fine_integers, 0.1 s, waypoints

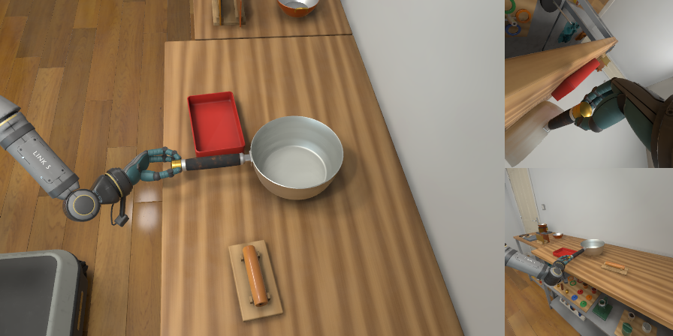R 663 19 69, 100 2 0, -2 100 -8, 18, tips 12 18 104, 20 51 106, 5 47 105. Base. Camera 736 -580 868, 9 58 -81, 99 -11 4
66260,1917,6913,-776,15717,-519,1814,1202,1811,10443,1984,5055,10575,470,4715,10499,0,0,0

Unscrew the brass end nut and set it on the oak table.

66239,1846,6861,-6992,14545,-6768,359,1285,3481,10055,1866,4031,10171,460,4111,10201,-63,31,0
